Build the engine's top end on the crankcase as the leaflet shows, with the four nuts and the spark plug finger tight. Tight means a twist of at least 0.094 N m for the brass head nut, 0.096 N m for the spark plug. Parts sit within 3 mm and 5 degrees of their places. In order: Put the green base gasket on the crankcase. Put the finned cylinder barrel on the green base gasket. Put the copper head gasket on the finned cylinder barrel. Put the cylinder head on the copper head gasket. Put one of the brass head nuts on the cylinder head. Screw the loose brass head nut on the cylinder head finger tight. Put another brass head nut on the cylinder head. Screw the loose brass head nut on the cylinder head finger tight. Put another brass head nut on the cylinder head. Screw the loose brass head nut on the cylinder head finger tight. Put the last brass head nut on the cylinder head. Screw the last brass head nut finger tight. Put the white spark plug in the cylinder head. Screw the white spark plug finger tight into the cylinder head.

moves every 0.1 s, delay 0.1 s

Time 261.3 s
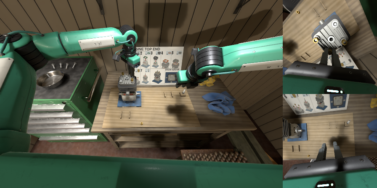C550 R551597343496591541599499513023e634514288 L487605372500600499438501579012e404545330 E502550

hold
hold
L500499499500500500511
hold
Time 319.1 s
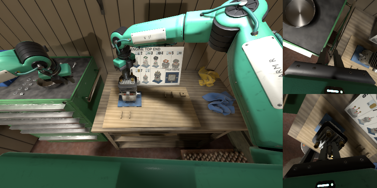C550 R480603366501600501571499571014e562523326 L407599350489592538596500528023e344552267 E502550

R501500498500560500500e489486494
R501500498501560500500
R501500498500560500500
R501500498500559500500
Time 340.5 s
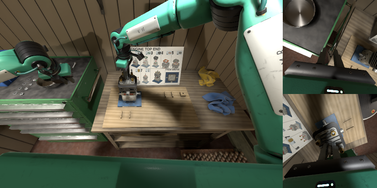C550 R480603366502600500473501404014e551508319 L407599350489592538596500528023e344552267 E502550

hold
R500499498500499500511
hold
R501499499
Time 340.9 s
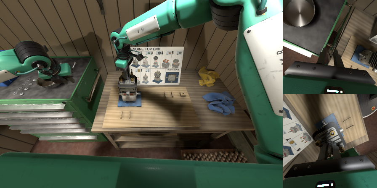C550 R480603365502600500470501404026e550508318 L407599350489592538596500528023e344552267 E502550

hold
R502499500500496501500
R502499499500476501500
R501499498500453500500
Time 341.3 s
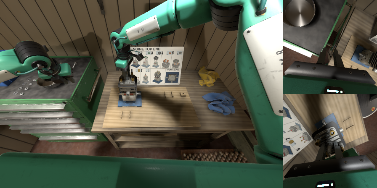C550 R480603366502600500473501404025e551508319 L408599350489592538596500528023e344552267 E502550

R501499498500442500500
R501499500500441500500
R501499499501441500500
R501499499501440500500
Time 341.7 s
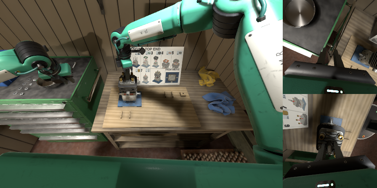C550 R480603366501600500546499411025e556514322 L408599350489592538596500528023e344552267 E502550

R502499499500440500500
R501499499500441500500e505516507
R501499499500441500500
R501499498500440500500
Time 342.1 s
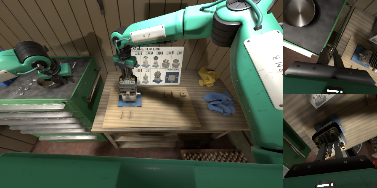C550 R480603366501600500598499478025e561521325 L408599350489592538596500528023e344552267 E502550

R501499499500440500500
R501499499500440500500
R501500499500441500500e502512504
R501500499500441500500
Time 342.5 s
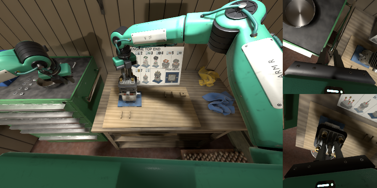C550 R480603366502600500579499561025e563527328 L408599350489592538596500528023e344552267 E502550

R501499498500440500500
R501499498500440500500
R501499499500440500500
R501499499500441500500
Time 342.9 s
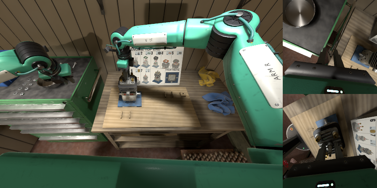C550 R480603365502600501504499600025e565532329 L408599350489592538596500528023e344552267 E502550

R501499499500441500500e500509502
R501499499500440500500
R501499499500440500500
R501499499500441500500
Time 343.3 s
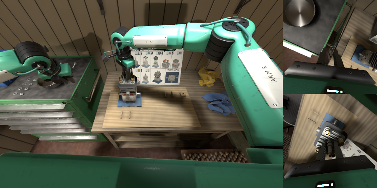C550 R479603366501600501426500567025e566535330 L408599350489592538596500528023e344552267 E502550

R502499498500441500500
R501499499500444500500
R501500499500464499500
hold
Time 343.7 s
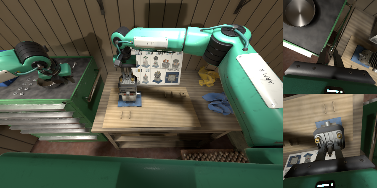C550 R480603365501600501401501489025e567540331 L408599350489592538596500528023e344552267 E502550

R500499498500498500500
hold
hold
hold
